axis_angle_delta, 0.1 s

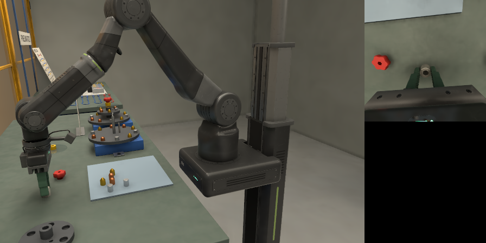R 631 39 23, 0 0 -100, 0 100 0, 27. Base. Camera 503 847 417, -33 -90 -27, -94 34 -2

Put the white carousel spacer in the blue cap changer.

position: 0.0 0.0 0.0; gripper: 1.4
